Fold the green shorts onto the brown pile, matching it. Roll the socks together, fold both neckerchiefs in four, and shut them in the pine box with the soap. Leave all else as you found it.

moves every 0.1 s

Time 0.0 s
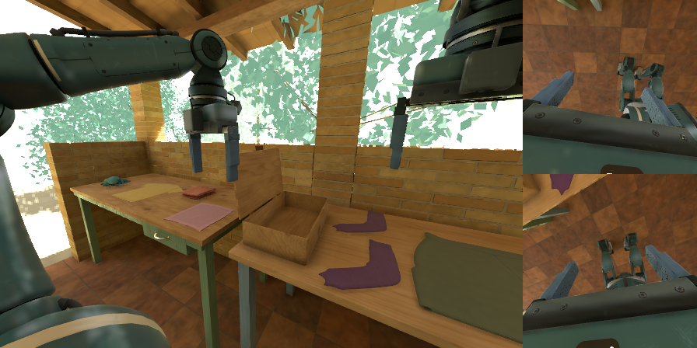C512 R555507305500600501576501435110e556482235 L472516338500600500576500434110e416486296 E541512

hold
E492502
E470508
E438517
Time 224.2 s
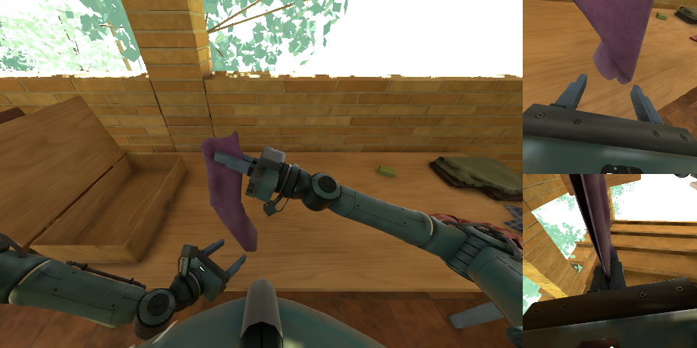C540 R473544328407474525474501403004e594576292 L476619315552541575582500443072e380564281 E500540

L503502502500500500505
L508504504500500500520
L513505508
L515506511500500500509
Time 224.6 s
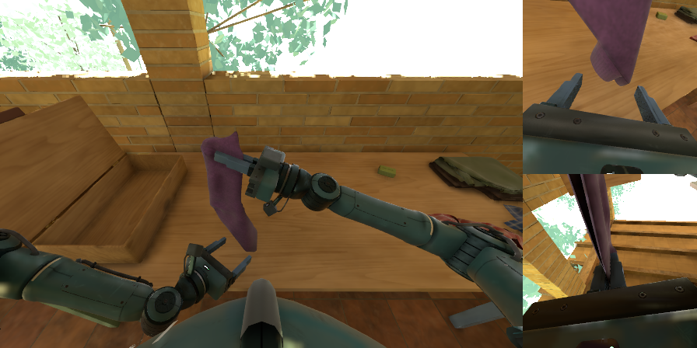C540 R473544328407474525474501403004e594576292 L479621317552541575582500443090e383566283 E500540

L515506513
L515506514500500500497
L514504516
L513504517
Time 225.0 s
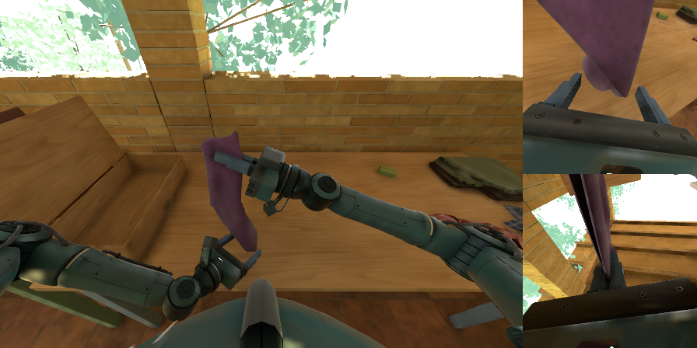C540 R473544328407474525474501403004e594576292 L486623323552541575582500443088e390568289 E500540

L513503519
L512502519500500500497
L508501515
L505501511
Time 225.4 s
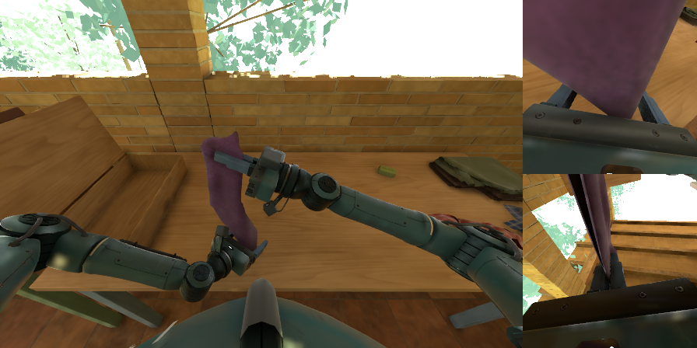C540 R473544328407474525474501403004e594576292 L491624330552541575582500443085e394569293 E500540

L503500506
hold
hold
hold
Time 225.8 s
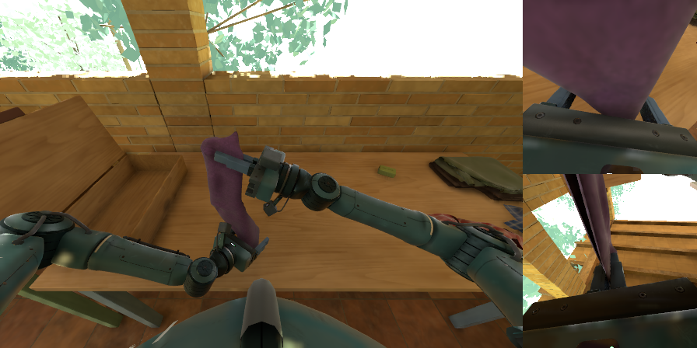C540 R473544328407474525474501403004e594576292 L491624332552541575582500443085e395569293 E500540

L499500499500500500497
L500500499500500500496
L500501500
L500501500500500500497
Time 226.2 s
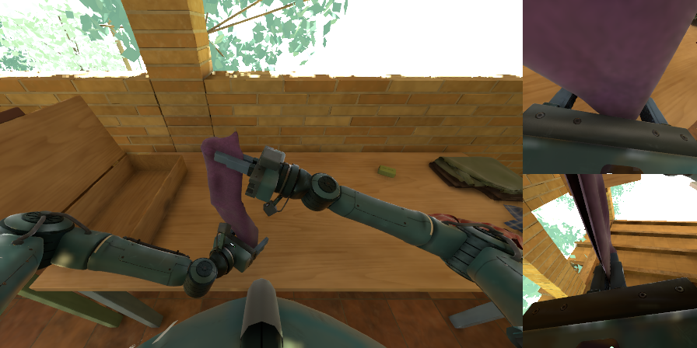C540 R473544328407474525474501403004e594576292 L491624332552541575582500443081e395569293 E500540

L500500500
L500500500500500500497
hold
L500500500500500500497
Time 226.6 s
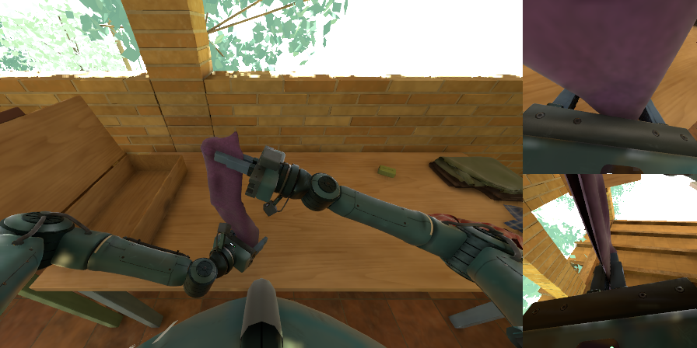C540 R473544328407474525474501403004e594576292 L491624332552541575582500443075e395569293 E500540

hold
L500500500500500500497
hold
L500500500500500500497
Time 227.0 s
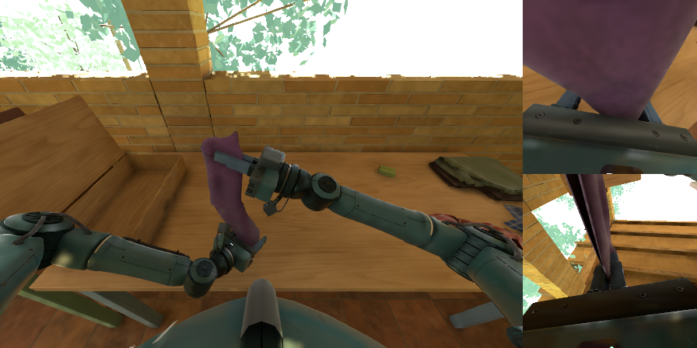C540 R473544328407474525474501403004e594576292 L491624332552541575582500443069e395569293 E500540

hold
L500500500500500500497
hold
L500500500500500500497
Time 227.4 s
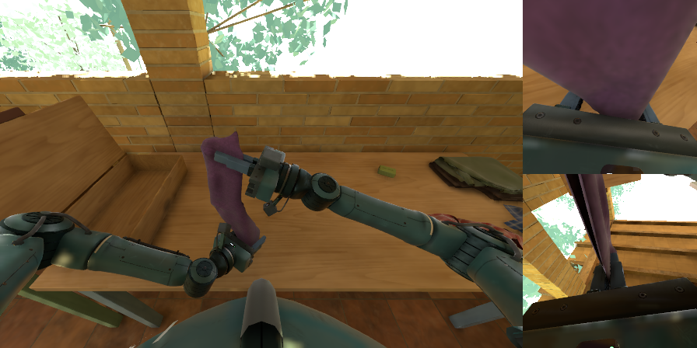C540 R473544328407474525474501403004e594576292 L491624332552541575582500443063e395569293 E500540

hold
L500500500500500500497
hold
L500500500500500500497
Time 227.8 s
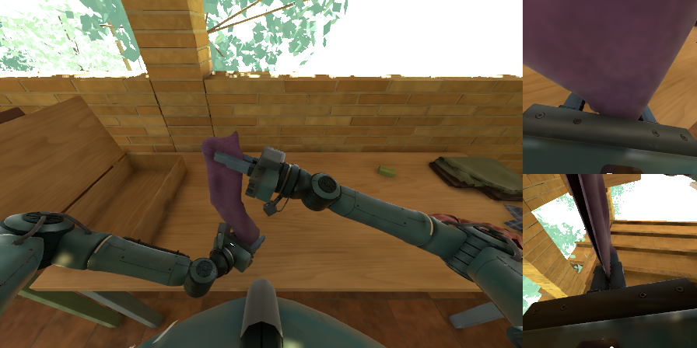C540 R473544328407474525474501403004e594576292 L491624332552541575582500443057e395569293 E500540

hold
L500500500500500500497
hold
L500500500500500500497
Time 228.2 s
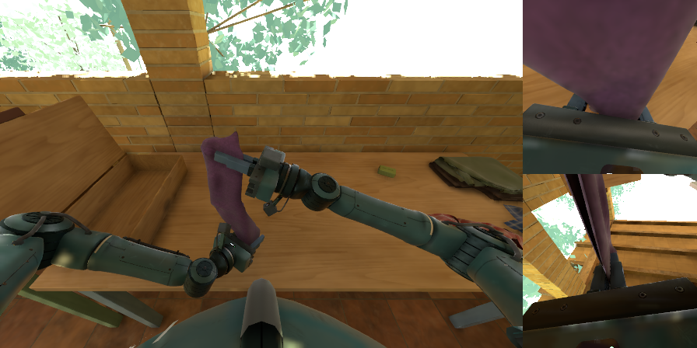C540 R473544328407474525474501403004e594576292 L491624332552541575582500443051e395569293 E500540

hold
L500500500500500500497
hold
L500500500500500500497
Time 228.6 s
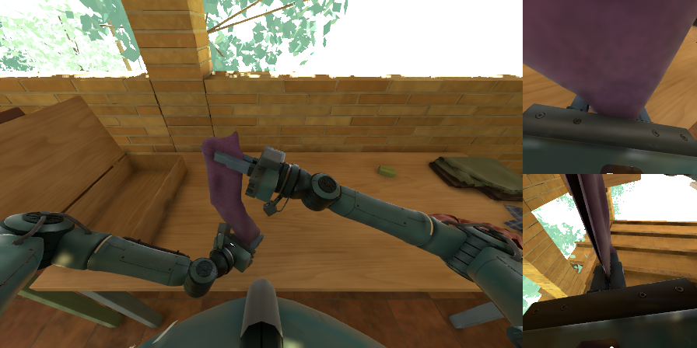C540 R473544328407474525474501403004e594576292 L491624332552541575582500443046e395569293 E500540

hold
L500500500500500500497
hold
L500500500500500500497
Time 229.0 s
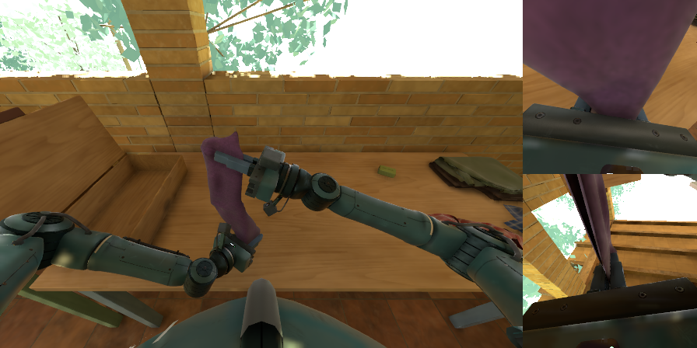C540 R473544328407474525474501403004e594576292 L491624332552541575582500443040e395569293 E500540

hold
L500500500500500500497
hold
L500500500500500500497
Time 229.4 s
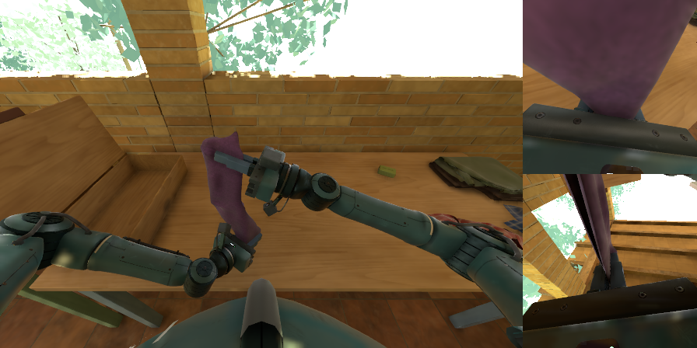C540 R473544328407474525474501403004e594576292 L491624332552541575582500443034e395569293 E500540

hold
L500500500500500500497
hold
L500500500500500500497
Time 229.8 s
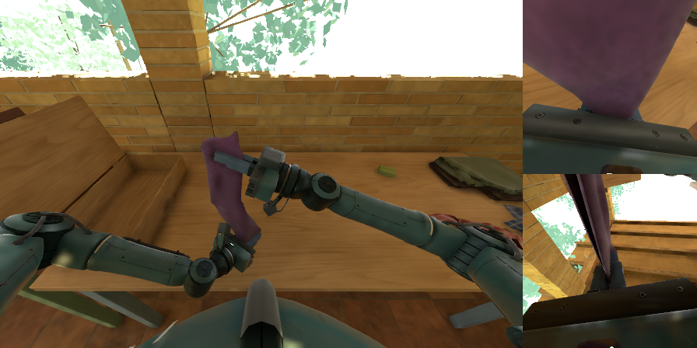C540 R473544328407474525474501403004e594576292 L491624332552541575582500443028e395569293 E500540

hold
L500500500500500500497
hold
L500500500500500500497
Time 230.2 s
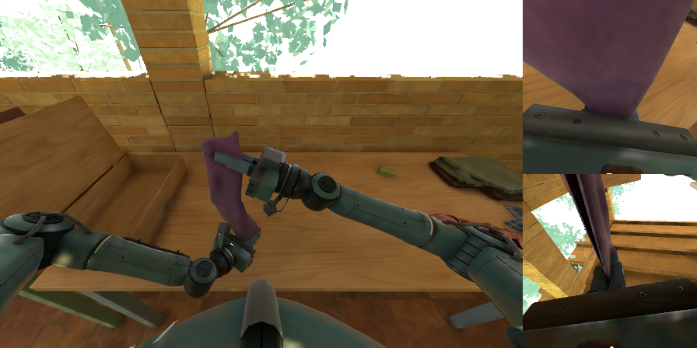C540 R473544328407474525474501403004e594576292 L491624332552541575582500443022e395569293 E500540

hold
L500500500500500500497
hold
L500500500500500500497
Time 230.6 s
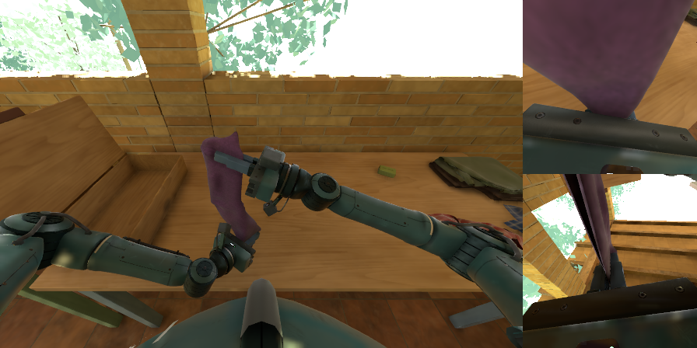C540 R473544328407474525474501403004e594576292 L491624332552541575582500443016e395569293 E500540

hold
hold
L500500500500500500497
hold
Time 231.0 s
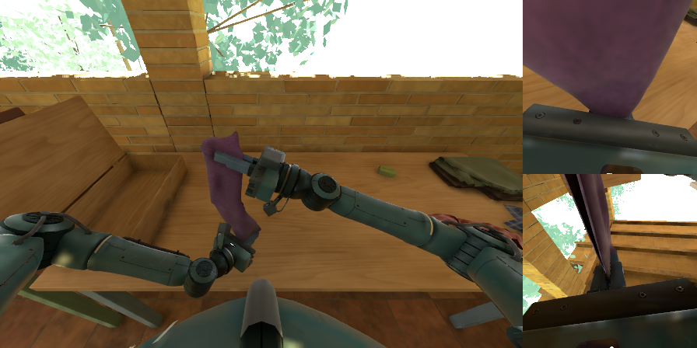C540 R473544328407474525474501403004e594576292 L491624332552541575582500443010e395569293 E500540

hold
hold
L500500500500500500497
hold
hold
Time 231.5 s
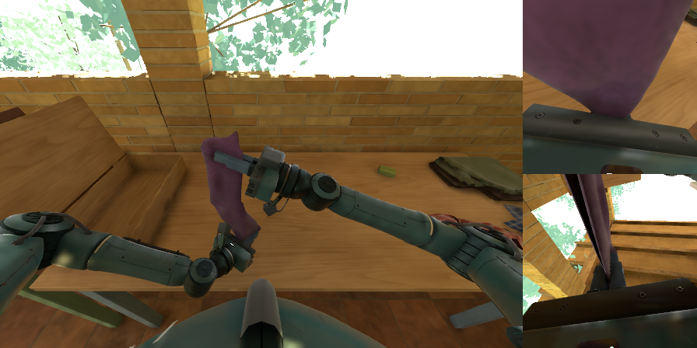C540 R473544328407474525474501403004e594576292 L491624332552541575582500443006e395569293 E500540

hold
hold
L500500500500500500496
L500500500500500500497
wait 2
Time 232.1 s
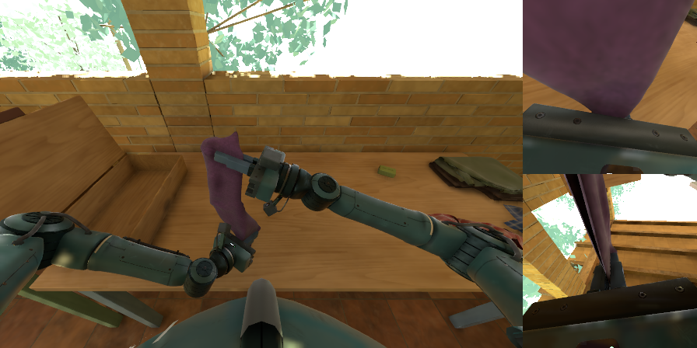C540 R473544328407474525474501403004e594576292 L491624332552541575582500443005e395569293 E500540

hold
L500500500500500500509
hold
L500500500500500500509
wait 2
L498500500500502500500
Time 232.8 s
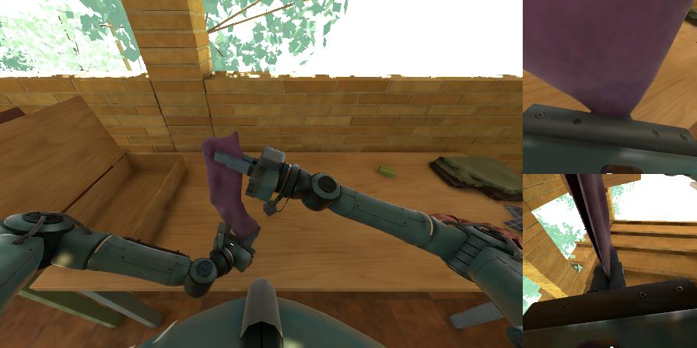C540 R473544328407474525474501403004e594576292 L491624332552541575582500443006e395569293 E500540

L496500500500505500500
L493500499500508500500
L491500499500510500500
L490500500499512500500
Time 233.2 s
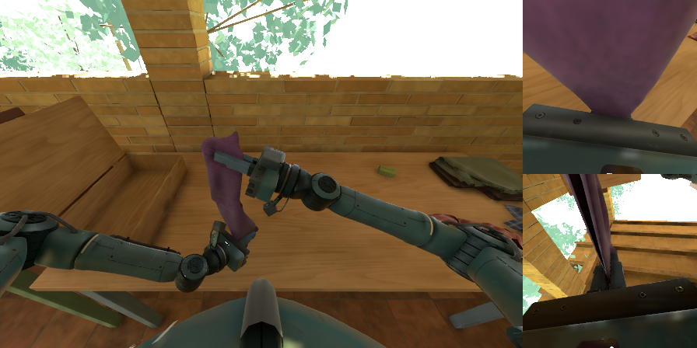C540 R473544328407474525474501403004e594576292 L489624332560540569576500435006e390565291 E500540

L489500500499514500500
L488500499500515500500
L488500499500515500500
L489499499500515500500
